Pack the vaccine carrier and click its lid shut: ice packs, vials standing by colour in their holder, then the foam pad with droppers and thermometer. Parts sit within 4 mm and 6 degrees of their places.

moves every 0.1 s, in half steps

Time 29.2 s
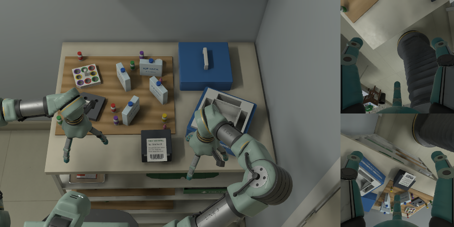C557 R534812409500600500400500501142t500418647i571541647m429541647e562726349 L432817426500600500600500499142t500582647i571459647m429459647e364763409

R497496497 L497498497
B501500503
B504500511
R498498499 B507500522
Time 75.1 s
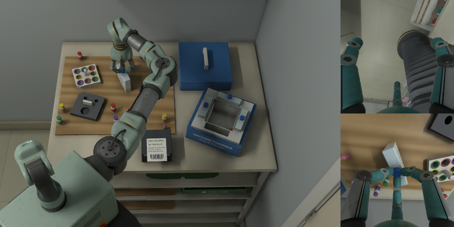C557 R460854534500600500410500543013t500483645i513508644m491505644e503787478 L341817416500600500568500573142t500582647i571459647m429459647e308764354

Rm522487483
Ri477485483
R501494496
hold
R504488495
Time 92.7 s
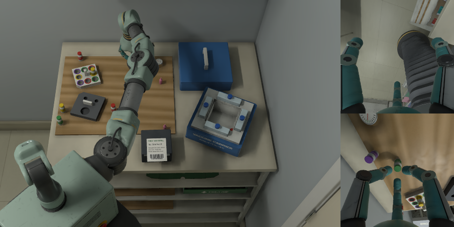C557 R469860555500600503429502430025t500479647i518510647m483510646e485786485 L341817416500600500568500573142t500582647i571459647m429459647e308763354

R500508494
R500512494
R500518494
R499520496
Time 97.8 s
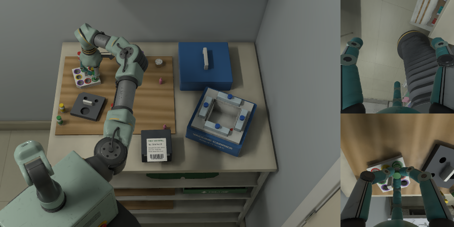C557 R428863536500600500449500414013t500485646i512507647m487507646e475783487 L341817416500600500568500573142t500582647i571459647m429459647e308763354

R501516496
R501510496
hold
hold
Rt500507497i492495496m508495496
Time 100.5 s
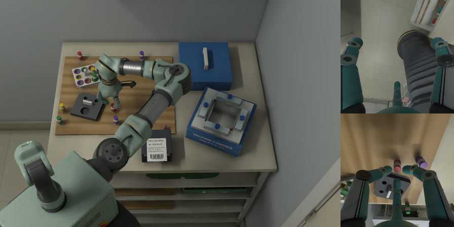C557 R451861496500600500457500410027t500478647i519511647m481510647e515787471 L341817416500600500568500573142t500582647i571459647m429459647e308763354

R501512498
R501516498
R501520498
R499520496
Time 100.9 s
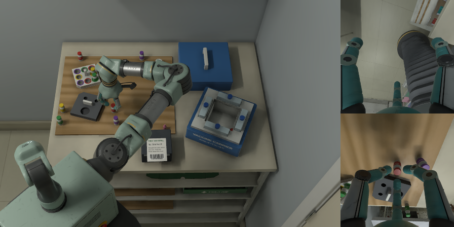C557 R451864496500600500457500410029t500478647i520511647m480511647e515788471 L341817416500600500568500573142t500582647i571459647m429459647e308763354

R499516496
R499508497500500500500
hold
hold
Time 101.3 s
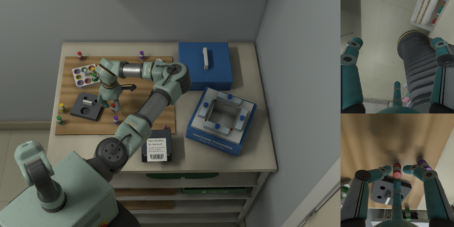C557 R451866496500600500457500410029t500478647i520511647m480511647e514788472 L341817416500600500568500573142t500582647i571459647m429459647e308763354

hold
Rt500505500i495498500m504498500
Ri495497500m505498500
Rt500506500i495497500m505498500
Rt500506500i494497500m505497500
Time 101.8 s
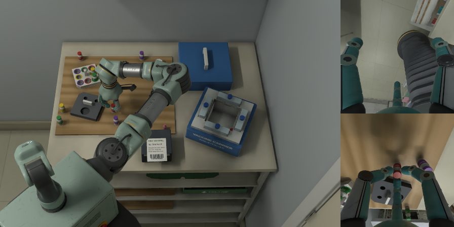C557 R451866496500600500457500410020t500483647i516509647m484509647e514788472 L341817416500600500568500573142t500582647i571459647m429459647e308763354

Rt500505500i494497500m505497500
Rt500501500i497498500m505497500
Rt500504498i494497497m505497497
Rt500509495i488493492m511494493
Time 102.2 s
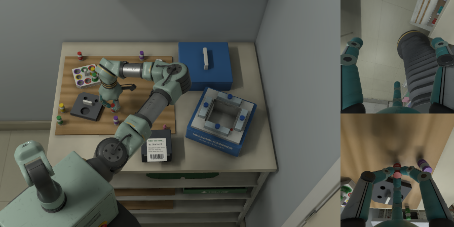C557 R451866496500600500457500410015t500484647i514507648m487508648e514788472 L341817416500600500568500573142t500582647i571459647m429459647e308763354

Rt500514492i483490488m516491489
Rt500514493i483490489
hold
R501496496
hold
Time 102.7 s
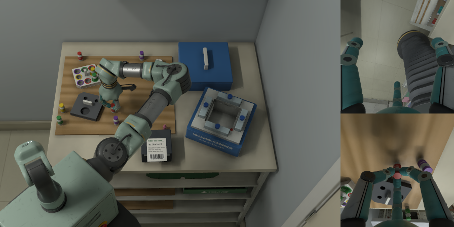C557 R451866496500600500457500410013t500486646i512507646m487507646e514788472 L341817416500600500568500573142t500582647i571459647m429459647e308763354

hold
R498480499
R494464506
R477448524500498500500
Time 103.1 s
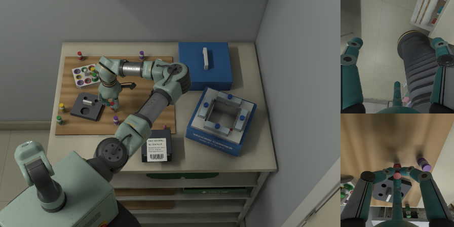C557 R450863497500600500457500410013t500486646i512507646m487507646e514787471 L341817416500600500568500573142t500582647i571459647m429459647e308763354

R460448543
R441456567500496500500
R431468580500494500500
R424478586500494500500
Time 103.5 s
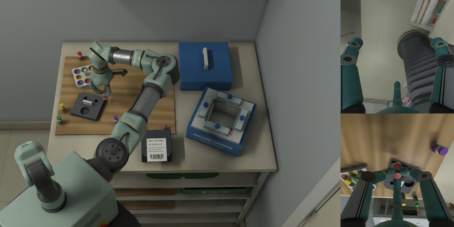C557 R440856509500600499460499409013t500486646i512507646m487507646e504783477 L341817416500600500568500573142t500582647i571459647m429459647e308763354

R422484588500494500500e390470543
R424488586502494501500
R427490585502494501500
R435498575502494501500
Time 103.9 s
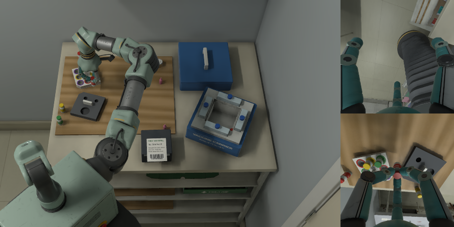C557 R427855525500600499463499407013t500486646i512507646m487507646e486779484 L341817416500600500568500573142t500582647i571459647m429459647e308763354

R445506564
R462516542
R477520524502498501500
R491514508
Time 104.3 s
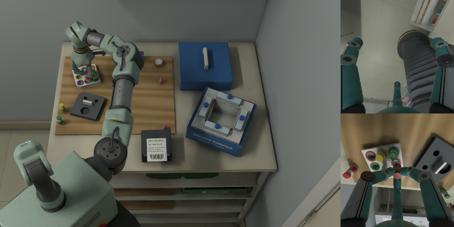C557 R420858533500600499464499407013t500486646i512507646m487507646e472781487 L341817416500600500568500573142t500582647i571459647m429459647e308763354

R497506501
hold
hold
hold
R499500496m515490490
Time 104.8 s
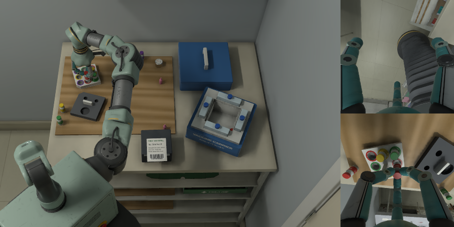C557 R420859533500600500465499406013t500486646i512507646m487507646e471782487 L341817416500600500568500573142t500582647i571459647m429459647e308763354

R499504496503502499500
R501510496
R501514498
R501518498
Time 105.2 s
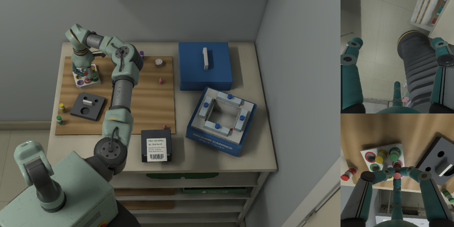C557 R420861533500600500464501407013t500486646i512507646m487507646e471782487 L341817416500600500568500573142t500582647i571459647m429459647e308763354

R501520498
R501520496
R501516496
R499510496
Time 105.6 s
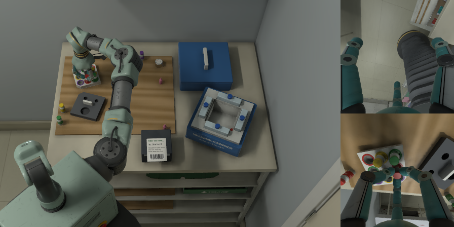C557 R420865533500600500464501407013t500486646i512507646m487507646e471785487 L341817416500600500568500573142t500582647i571459647m429459647e308763354

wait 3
R501496496t500510495i488493493m512493493
R501494496t500503498i496498498m504497498
R501492496t500499500i501500500m499500500
R501488496t500498500i502501500m498501500
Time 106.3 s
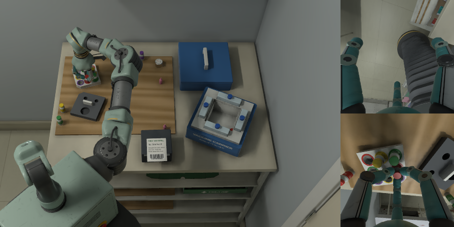C557 R420866533500600500464501407015t500485647i513507647m486507646e471785487 L341817416500600500568500573142t500582647i571459647m429459647e308763354

R503476492500498500500t500497500i503501500m497502500
R507464485t500496500i503502500m497502500
R524458462500496500500i503502500
R541464436500494500500
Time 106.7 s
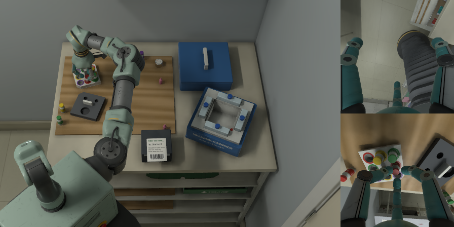C557 R421861531500600500465501406022t500480647i516509647m483509646e474782487 L341817416500600500568500573142t500582647i571459647m429459647e308763354

R557476412500490500500
R563486401500486500500
R567492396500484500500
R565494395498482499500
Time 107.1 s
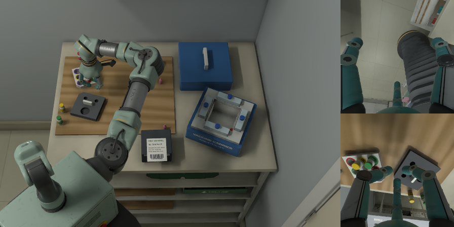C557 R432858515500600501472501404024t500480647i518510647m483510647e492781482 L341817416500600500568500573142t500582647i571459647m429459647e308763354

R565496395498482499500
R565498395498482499500
R565496395500484500500
R564496397500486500500
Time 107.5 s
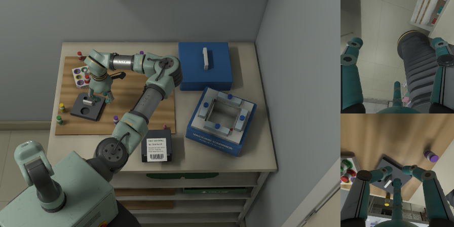C557 R443858498500600501483501402024t500480647i518510647m483510647e509785475 L341817416500600500568500573142t500582647i571459647m429459647e308763354

R559498408498488499500
R550502420498490499500
R537506441
R525508458
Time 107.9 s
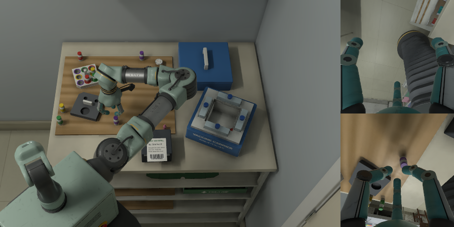C557 R452859483500600501489501401024t500480647i518510647m483510647e520789467 L341817416500600500568500573142t500582647i571459647m429459647e308763354

R513506479500498500500
R506502489
R501500496
hold
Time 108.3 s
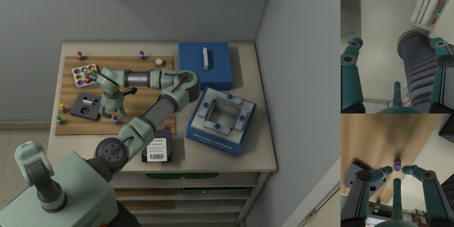C557 R454860481500600501490501401024t500480647i518510647m483510647e522790465 L341817416500600500568500573142t500582647i571459647m429459647e308763354

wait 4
R501498498
hold
hold
hold
R503500499498500499500t500498500i502501500m498501500
R504504499
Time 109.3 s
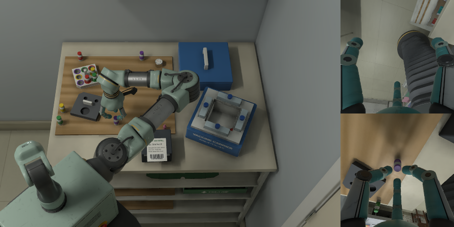C557 R454860481500600500490500401026t500479647i518510647m482510647e522790465 L341817416500600500568500573142t500582647i571459647m429459647e308763354

R505508497t500498500
R503512497m499501500
R501516496
R499520497
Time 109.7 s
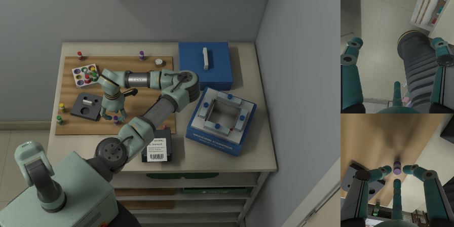C557 R455863481500600500490500401029t500478647i519511647m481511647e522790465 L341817416500600500568500573142t500582647i571459647m429459647e308763354

R499520497
R499516497
R501508498
R501502496
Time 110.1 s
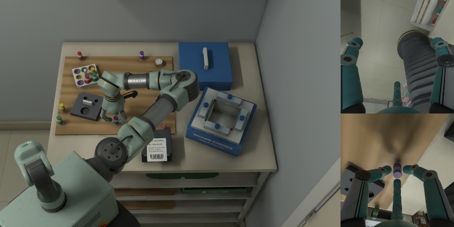C557 R454866481500600500490500401029t500478647i519511647m480511647e521790466 L341817416500600500568500573142t500582647i571459647m429459647e308763354

hold
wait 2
Rt500504500i496498500m504498500
Rt500505500i495497500
Rt500505500m504497500
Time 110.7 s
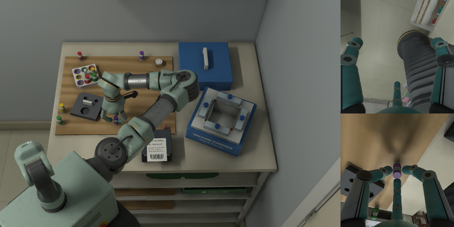C557 R455866481500600500490500401023t500481647i517510647m483510647e521791466 L341817416500600500568500573142t500582647i571459647m429459647e308763354

Rt500505500i495497500m505497500
Rt500505500i495497500
Rt500505500i495497500m505497500
Rt500503499i496498498m504498498
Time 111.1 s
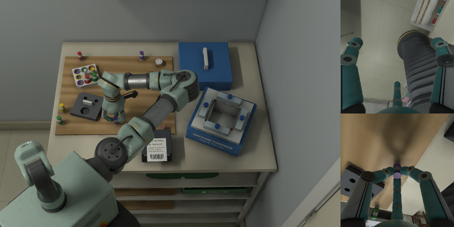C557 R455866481500600500490500401015t500485647i513507648m486508647e521790466 L341817416500600500568500573142t500582647i571459647m429459647e308763354

Rt500507496i490494494m510494494
Rt500512493i484491489m516491490
Rt500513493i483491489m516491490
hold
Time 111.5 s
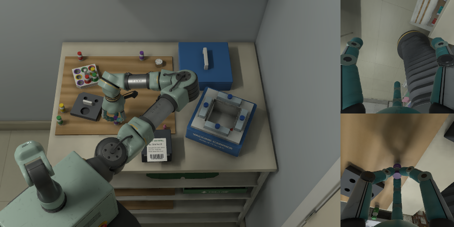C557 R455866481500600500490500401013t500486646i512507646m487507646e521791466 L341817416500600500568500573142t500582647i571459647m429459647e308763354

hold
R498478499i485491491
R494458506
R476440526500498500500
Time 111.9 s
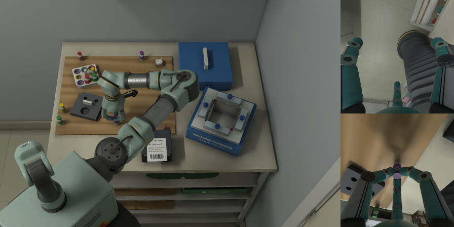C557 R454864481500600500490500401013t500486646i512507646m487507646e522790466 L341817416500600500568500573142t500582647i571459647m429459647e308763354

R456434548500496500500
R433446572
R422462588500496500500e408460560
R415480594500494500500e395460561
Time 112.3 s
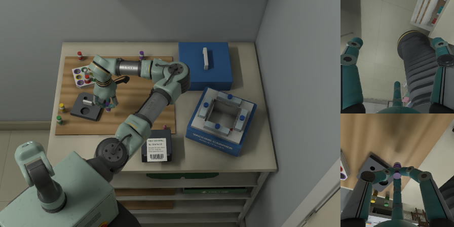C557 R445855492500600499492499400013t500486646i512507646m487507646e512786473 L341817416500600500568500573142t500582647i571459647m429459647e308763354

R414488598502494501500e388464557
R415494596502494501500
R415496596502494501500
R415498596502494501500
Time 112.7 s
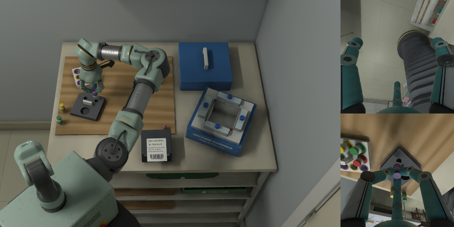C557 R430854510500600499495499400013t500486646i512506646m487507646e493780482 L341817416500600500568500573142t500582647i571459647m429459647e308763354

R415500594
R422506586502496501500
R435514573m515490491
R455522552
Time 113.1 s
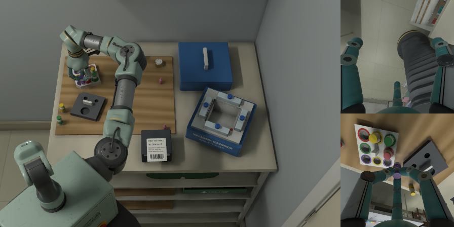C557 R416855526500600499498499400012t500486646i512506646m487507646e473781487 L341817416500600500568500573142t500582647i571459647m429459647e308763354

R473524531502498501500
R488516511
R497506501
hold
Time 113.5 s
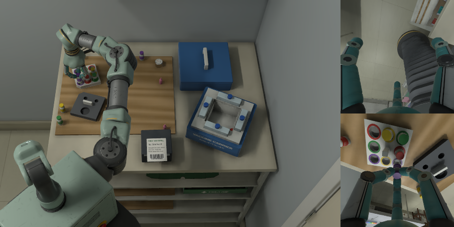C557 R412859530500600499499499400012t500486646i512506646m487507646e466783487 L341817416500600500568500573142t500582647i571459647m429459647e308763354

hold
hold
R501500498502500501500
R503506497
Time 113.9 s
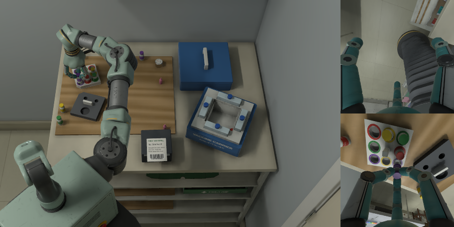C557 R412859530500600500499500400012t500486646i512506646m487507646e466783487 L341817416500600500568500573142t500582647i571459647m429459647e308763354

R503510497
R503514497
R501516498
R499520496
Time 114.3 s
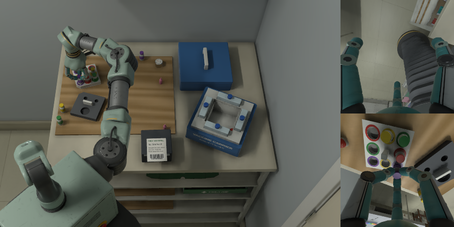C557 R412863531500600500499500400012t500486646i512506646m487507646e466785488 L341817416500600500568500573142t500582647i571459647m429459647e308763354

R499520496
R499516496
hold
hold
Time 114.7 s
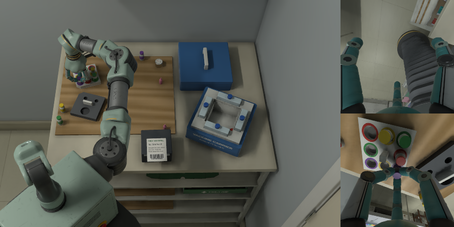C557 R412866531500600500499500400012t500486646i512507646m487507646e466786488 L341817416500600500568500573142t500582647i571459647m429459647e308763354

R501498496
hold
Rt500513493i485492491m515489490
R501498496501502498500t500510495i489494494m511492493
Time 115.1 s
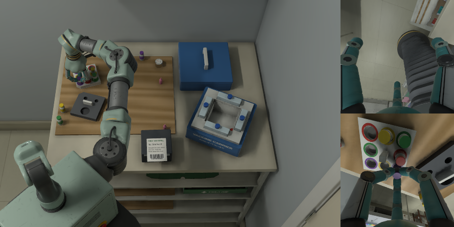C557 R412866530500600500499500400012t500486646i512507646m487507646e466787488 L341817416500600500568500573142t500582647i571459647m429459647e308763354

R501496496t500503498i496498498m504497498
Rt500499500i501500500m500501500
R501492496t500498500i502501500m498501500
R499490496t500497500i503501500m497502500
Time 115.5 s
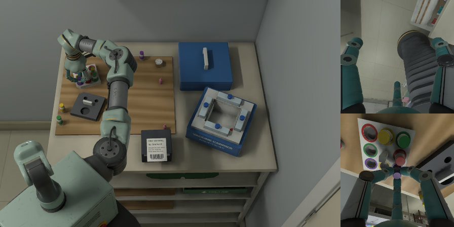C557 R412865530500600500498500400017t500483647i514508647m485508647e466786488 L341817416500600500568500573142t500582647i571459647m429459647e308763354

R500476494t500496500i503502500m497502500
R496464488502498501500t500497500i503502500
R485458463
R473464436500496500500
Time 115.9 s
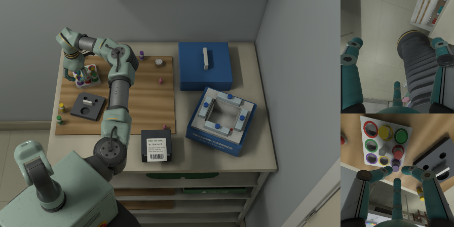C557 R411860527500600501499501400024t500480647i517509647m483510647e467784487 L341817416500600500568500573142t500582647i571459647m429459647e308763354

R463476409500494500500i501501500
R456486399500492500500e496484499
R454492394500490500500
R455494396498492499500
